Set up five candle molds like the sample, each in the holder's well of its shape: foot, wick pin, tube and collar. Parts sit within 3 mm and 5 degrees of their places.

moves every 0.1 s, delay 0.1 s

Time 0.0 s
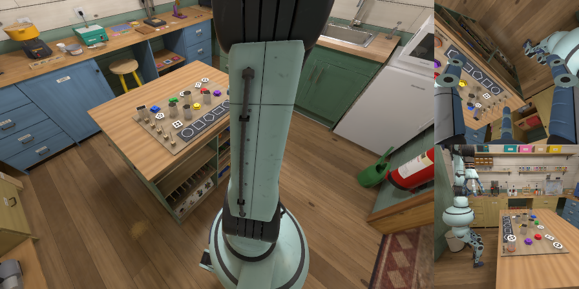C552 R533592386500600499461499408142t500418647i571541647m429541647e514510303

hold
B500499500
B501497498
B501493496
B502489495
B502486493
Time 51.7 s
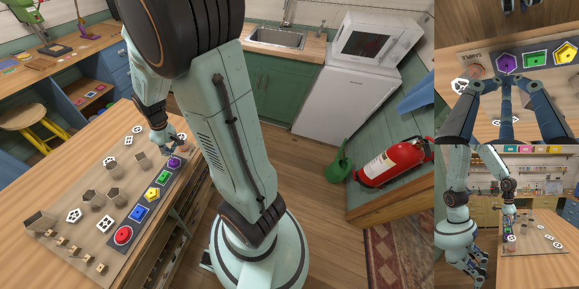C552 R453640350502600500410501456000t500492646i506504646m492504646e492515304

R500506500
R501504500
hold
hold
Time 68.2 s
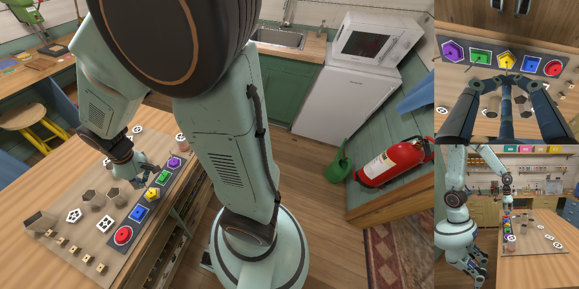C552 R437635314500600499431499427000t500491647i507504647m493504646e495511291

hold
R500500500
R500501500
R500503499
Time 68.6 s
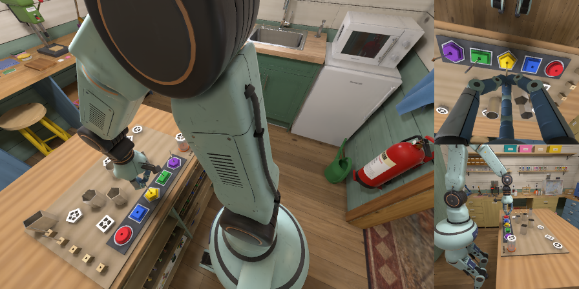C552 R437635314500600499431500427000t500491647i507504647m493504646e495511291

R500504499501500499500
R500505499
R499506499501500500500t500504498m504497498
R500506500
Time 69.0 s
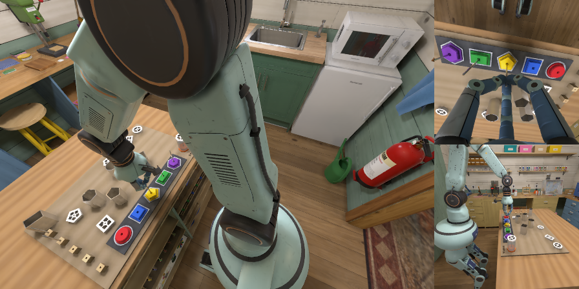C552 R437637314501600501431501428000t500491646i507504647m493504646e493512291

R500505500
R500505500
R500506500
R500506500
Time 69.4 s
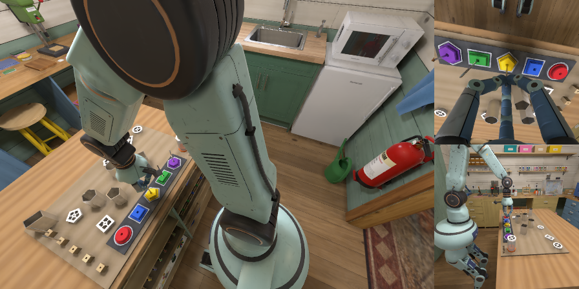C552 R437639314501600501431501427000t500491646i507504647m493504647e492512292

R500506500
R500505500
R500504500
hold
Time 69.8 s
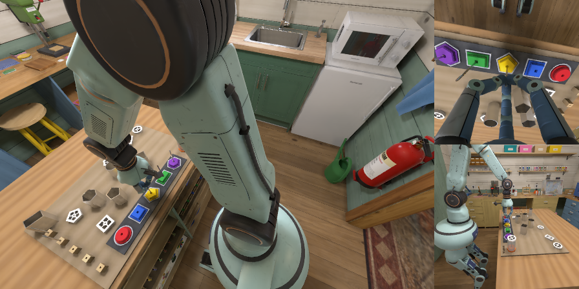C552 R437641314501600501431501427000t500491646i507504647m493504647e490513292

R500500500
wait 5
R500500500t500503498m504498498
R500499500t500501499i498499499m502499499
Rt500499500i501500500m499500500
R500498500t500498500i502501500m498501500
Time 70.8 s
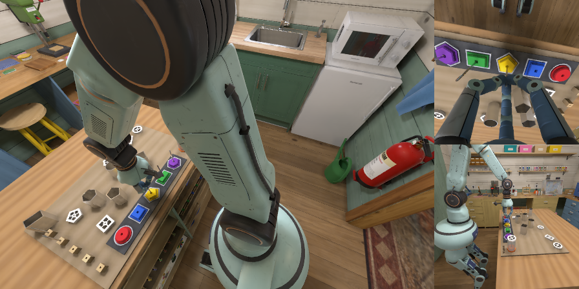C552 R437641314501600501431501427001t500491646i507504647m493504647e490513292

R500491500t500496500i504502500m496502500
R500483500t500491500i508505500m491505500
R499476499t500493500m493505500
R496473497i505503500m495503500
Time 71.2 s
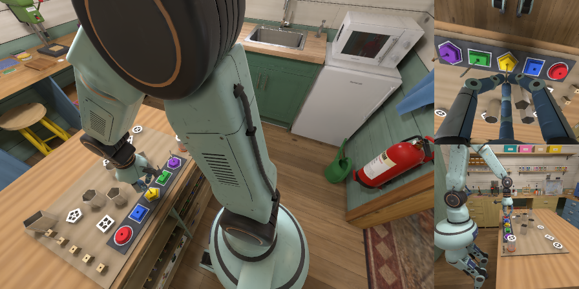C552 R437637314501600501431501428010t500486646i511506647m489506647e493512291

R485475490
R472480483
R462486476
R457490473499500500500
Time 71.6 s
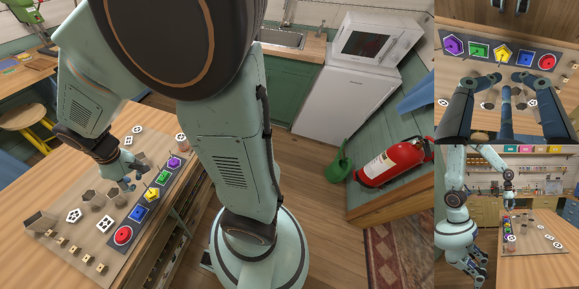C552 R431627310501600501431501428020t500482646i516509647m484509647e496511289

R455493471
R455496471
R455499471
R454501472
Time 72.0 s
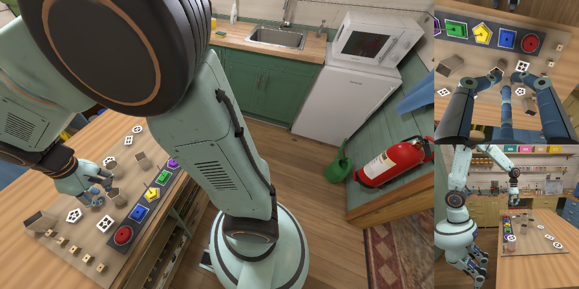C552 R412623297501600501431502428020t500482646i516509647m484509647e484515288

R454503472
R455505472
R456508471499500501500
R457511472
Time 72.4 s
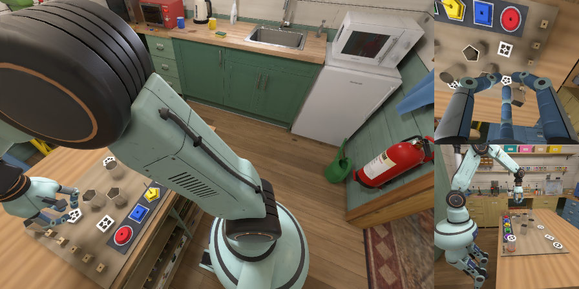C552 R391624285502600501431502428020t500482646i516509647m484509647e468523284

R459516474
R464520478
R477519486
R489516494
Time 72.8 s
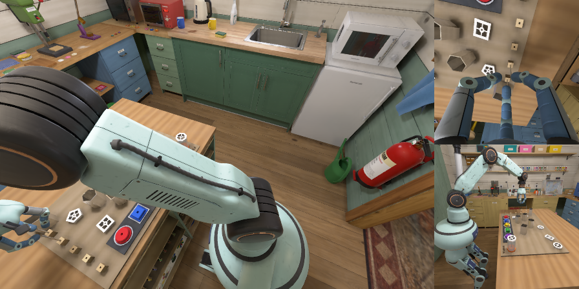C552 R373632273502600501431501428020t500482646i516509647m484509647e452538279

R497509498
hold
R500500500
hold
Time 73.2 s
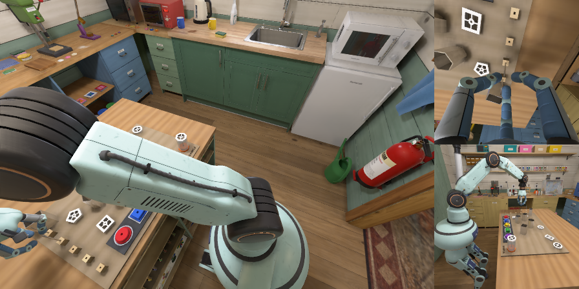C552 R371635272501600500431501428020t500482646i516509647m484509647e450539279

R500502501t500504500i497499500m503498500
R500511503t500503499i496498498m505498498
R500521504t500503500i497499500m503499500
R499521503t500502499i497498498m504498498
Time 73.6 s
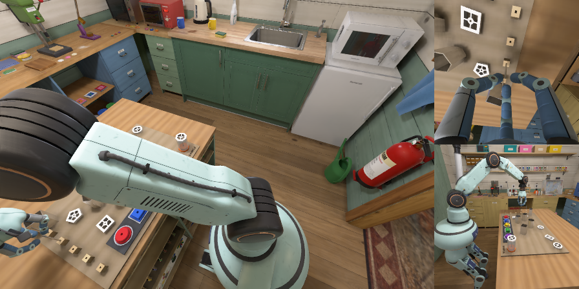C552 R371639273501600500431501428014t500485646i513508646m487507646e450539279

R499515501t500501501i500500501m500500501
R500507500t500502500i497498499m503498499
R501502500t500498501i502501501m499501501
Rt500499501i501500501
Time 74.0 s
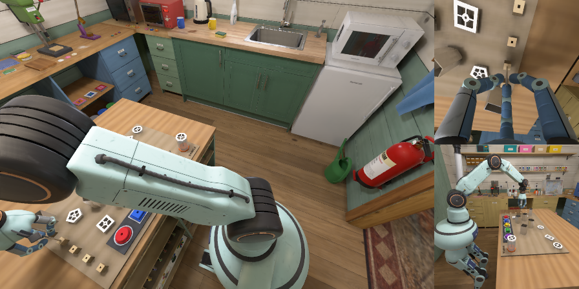C552 R371644273501600500431501428010t500486646i511507646m489506646e448542279

Ri501501501m498501501
Rt500505500i497498500m503498500
Rt500506499i496498500
Rt500506500i496498500m504497500
Rt500505500i496498500m504497500
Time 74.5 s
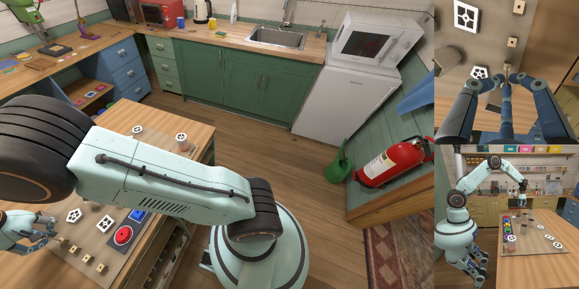C552 R371644273501600500431501428007t500489647i511506647m490506647e448542279

R500501501t500505500i496497500m504498500
Rt500503500i495497500m505497500
R500499500t500503498i496498497m504498497
R500493500t500504497i494497496m505497496
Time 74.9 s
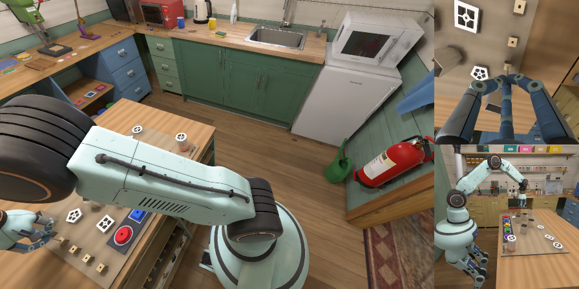C552 R371644273501600500431501428001t500493648i508505648m493504648e448542279

R501484500
R502472500i495497497
R504463501t500503498
R515462506
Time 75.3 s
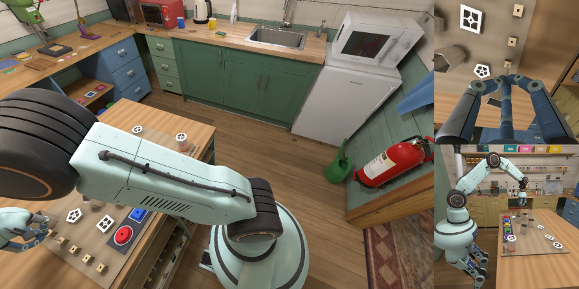C552 R372635274501600500431501428000t500493646i508505647m493504646e452537280

R528465512
R539475516
R545482518
R548489519
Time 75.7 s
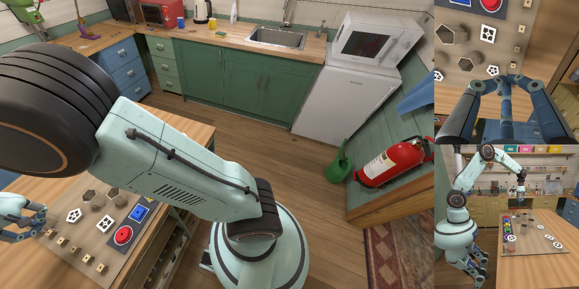C552 R382623278500600500431500428000t500493646i508504647m493504646e463527282

R550494520
R550499520
R549503520
R547509520
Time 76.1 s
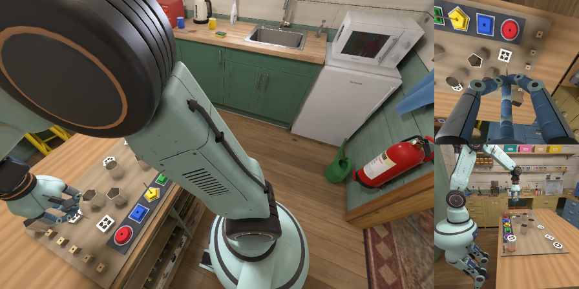C552 R406620287500600500431500428000t500493646i508504647m493504646e484515286

R546515519
R541522517
R532526513
R520525508
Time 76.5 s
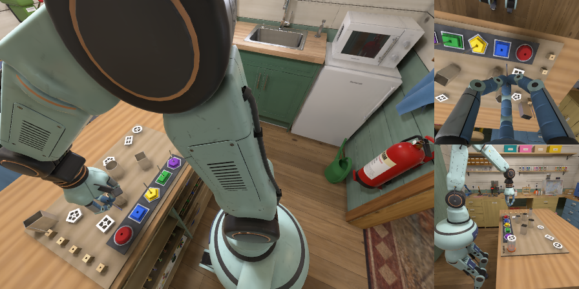C552 R423626294500600500431500428000t500493646i508504647m493504646e492512287

R508519503
R502511501
hold
hold
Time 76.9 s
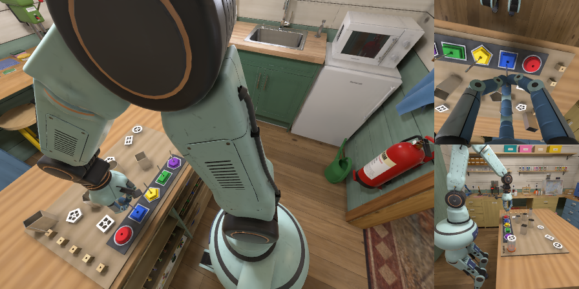C552 R429634296501600500431500427000t500493646i508504647m493504646e491512288

hold
R500501499
R501503498
R501505498501499500500
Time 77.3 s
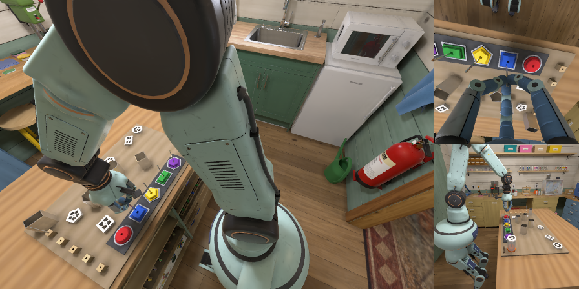C552 R429635296501600500431500428000t500493646i508504647m493504646e491512288

R501505498501499501500t500503499i494498497m505499498
R501505498
R500505499
R500506500
